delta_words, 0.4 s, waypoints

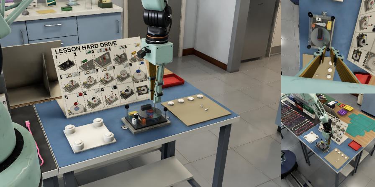R 65 583 1163, 0 100 0, -45 0 89, 21. Base. Camera 665, 0 44 90, 100 0 0

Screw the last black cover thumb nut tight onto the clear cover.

R left 1 near 1 ccw 39 B500500500
